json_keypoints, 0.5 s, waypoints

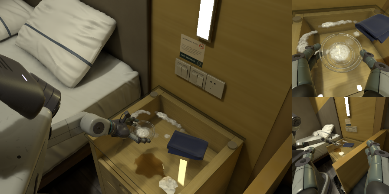R 598 -64 316, -18 98 -7, 97 17 -18, 126, tips 0 -75 146, 12 74 147, -12 74 147. L 365 542 28, 71 39 -59, 48 -87 0, 97, tips 0 60 145, 12 -56 147, -12 -54 147. Camera 410 -212 904, -2 74 -67, 100 1 -1
{"right": {"points": [619.9, -182.1, 324.1, 527.0, -76.9, 328.5, 668.7, -52.1, 302.8], "thumb": [0.0, -74.9, 145.6], "index": [11.5, 73.6, 146.7], "middle": [-11.5, 73.6, 146.7]}, "left": {"points": [280.4, 495.2, 99.1, 393.6, 490.8, 28.4, 336.8, 593.6, 28.5], "thumb": [0.0, 59.5, 145.4], "index": [11.5, -55.9, 146.6], "middle": [-11.5, -54.1, 146.6]}}

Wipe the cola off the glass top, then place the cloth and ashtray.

{"right": {"points": [619.6, -181.4, 324.0, 526.7, -76.1, 328.3, 668.4, -51.4, 302.8]}, "left": {"points": [279.8, 494.7, 137.2, 389.6, 496.8, 66.7, 339.8, 586.7, 66.7], "thumb": [0.0, 47.3, 146.4], "index": [11.5, -44.0, 146.8], "middle": [-11.5, -44.4, 147.0]}}
